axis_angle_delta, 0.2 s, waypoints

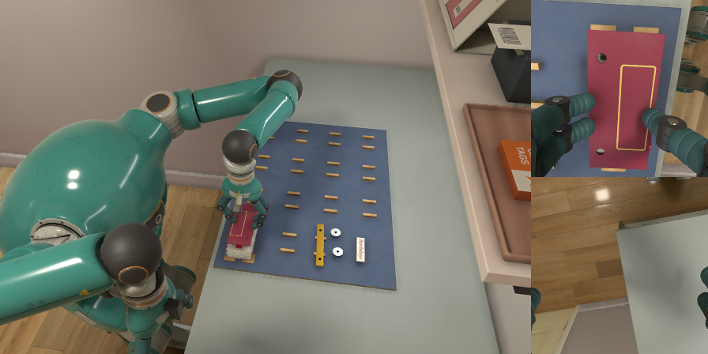R 371 -345 1073, 0 0 -100, 0 100 0, 126, tips 0 -75 146, 12 74 147, -12 74 147. L 368 58 903, 0 0 -100, -99 -12 0, 39, tips 0 28 145, 12 -28 146, -12 -28 146. Base. Camera 615 -611 1754, -19 68 -70, 96 27 0

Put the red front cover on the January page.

right position: 0.0 0.0 0.0
left position: 0.0 0.0 -0.1; rotation: 0.96 0.27 0.00 0.5; gripper: 2.4; thumb: 0.0 -0.5 -0.1; index: 0.0 0.3 -0.1; middle: 0.0 0.4 -0.1
base: 0.0 0.0 0.0
